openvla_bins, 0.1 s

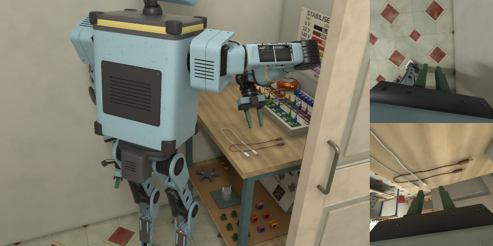R 302 7 1478, 17 97 -15, 97 -14 18, 38. L -354 321 1818, -24 85 46, -3 -48 87, 20. Base. Camera 1682, -2 -86 -52

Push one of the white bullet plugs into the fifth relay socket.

124 139 115 115 118 117 89 128 128 128 128 128 128 47 128 128 128
